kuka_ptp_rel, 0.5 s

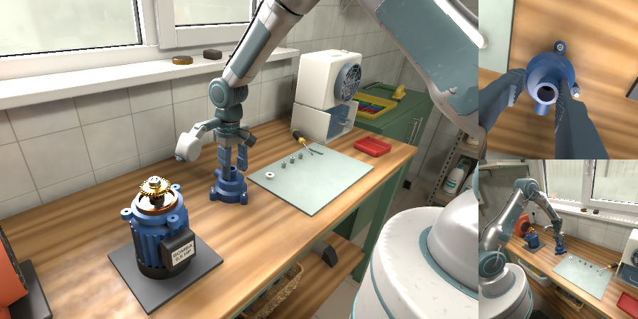R joints -27 45 98 0 36 4, 542 263 78, 1 0 -100, -39 92 0, 50. Torso joints 271. Base. Camera -127 487 539, 81 -31 -50, -35 -94 3

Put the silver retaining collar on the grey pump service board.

PTP_REL {A1 -1.13, A2 -6.76, A3 0.03, A4 -0.03, A5 6.72, A6 1.15}
